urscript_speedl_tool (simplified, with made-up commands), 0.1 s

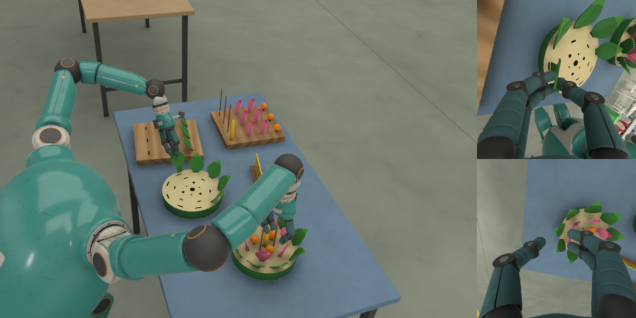R 179 996 873, 0 100 -1, -61 1 79, 34, tips 0 -26 146, 12 25 147, -12 25 147. L -147 1137 1360, 32 85 -42, 51 -53 -68, 0, tips 0 6 145, 12 -8 146, -12 -7 147. Base. Camera 2024, 5 65 76, 100 -8 0

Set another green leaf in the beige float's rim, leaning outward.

right: speedl(in_tool([0.000, 0.000, 0.000, 0.00, 0.00, 0.00]), a=5)
right: rq_move(187)
right: set_thumb([0.000, 0.000, 0.000])
right: set_index([0.000, 0.000, 0.000])
right: set_middle([0.000, 0.000, 0.000])
left: speedl(in_tool([0.000, 0.000, 0.000, 0.00, 0.01, 0.04]), a=5)
left: rq_move(255)
left: set_thumb([0.000, 0.000, 0.000])
left: set_index([0.000, 0.000, 0.000])
left: set_middle([0.000, 0.000, 0.000])
set_base([0.000, 0.000, 0.00])
